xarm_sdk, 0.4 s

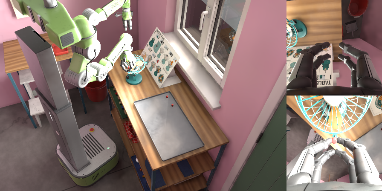R 422 -102 208, 0 0 -100, 50 -87 0, 8, tips 18 -11 146, 18 13 146, -18 7 146, -18 -4 146. L 666 194 298, 0 0 -100, 45 89 0, 23, tips 18 19 146, 18 -20 147, -18 -20 146, -18 19 146. Base. Camera -452 -1250 1486, 45 51 -74, 75 -67 0
right.set_servo_cartesian([421.6, -101.9, 208.2, 180.0, 0.1, 30.0])
right.set_gripper_position(55)
right.move_thumb(18.1, -11.3, 146.1)
right.move_index(18.4, 12.9, 145.9)
right.move_middle(-18.4, 6.5, 145.9)
right.move_ring(-18.4, -4.5, 146.1)
left.set_servo_cartesian([666.3, 194.1, 298.5, -180.0, 0.1, 153.1])
left.set_gripper_position(154)
left.move_thumb(18.4, 19.3, 146.2)
left.move_index(18.4, -19.6, 146.6)
left.move_middle(-18.4, -19.8, 146.4)
left.move_ring(-18.4, 18.8, 146.4)
base.move(0.0, 0.0, 0.0)

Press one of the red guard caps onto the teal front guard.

right.set_servo_cartesian([419.8, -105.1, 186.9, 180.0, 0.0, 29.9])
right.set_gripper_position(0)
right.move_thumb(18.1, -2.1, 142.4)
right.move_index(18.4, -0.8, 140.3)
right.move_middle(-18.4, -7.3, 139.5)
right.move_ring(-18.4, 9.3, 139.5)
left.set_servo_cartesian([666.1, 194.1, 298.5, -180.0, 0.0, 153.1])
left.move_thumb(18.4, 18.6, 146.2)
left.move_index(18.4, -20.4, 146.3)
left.move_middle(-18.4, -20.0, 146.7)
base.move(0.1, 0.1, 0.0)
